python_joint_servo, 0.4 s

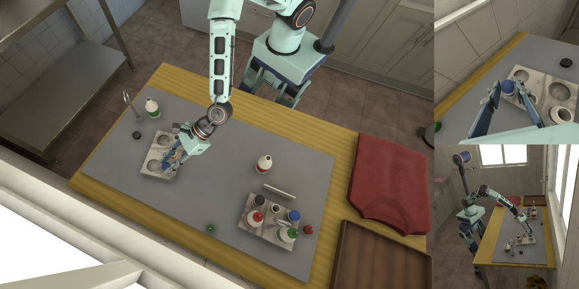R joints 14 53 36 99 -117 43 -61, 727 46 102, 71 -22 -67, -30 -96 0, 33. Torso joints 421. Base. Camera 792 343 803, -32 -29 -90, -71 71 2
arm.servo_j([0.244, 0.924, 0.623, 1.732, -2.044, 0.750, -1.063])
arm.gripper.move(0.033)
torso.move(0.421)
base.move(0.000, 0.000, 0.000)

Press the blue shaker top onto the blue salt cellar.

arm.servo_j([0.248, 0.908, 0.625, 1.732, -2.018, 0.738, -1.084])
arm.gripper.move(0.021)
